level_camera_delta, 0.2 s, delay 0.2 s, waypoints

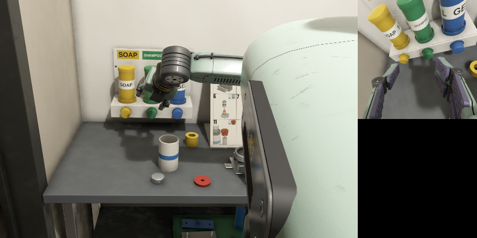R -69 332 889, -28 61 74, 92 38 4, 66. Camera 518, 2 41 91, 100 -4 0

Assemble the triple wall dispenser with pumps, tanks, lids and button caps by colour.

R499496496500500500500
